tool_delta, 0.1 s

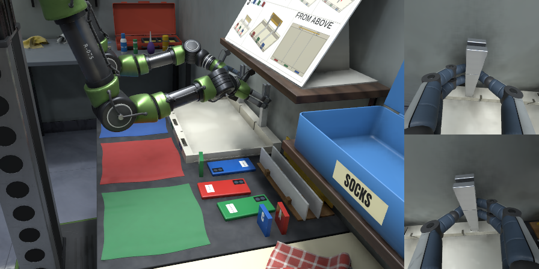R 241 480 1172, 85 47 24, 27 2 -96, 16, tips 0 -18 145, 12 15 146, -12 16 146. L 180 480 1397, 86 46 23, 26 0 -97, 16, tips 0 17 144, 12 -16 146, -12 -16 146. Base. Camera 625, 2 47 88, 100 -3 0

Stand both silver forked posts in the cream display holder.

R497500501500500500485t500519492i500483493m500484494 L498501501500500500485t500482492i500516493m500516493 B500500500
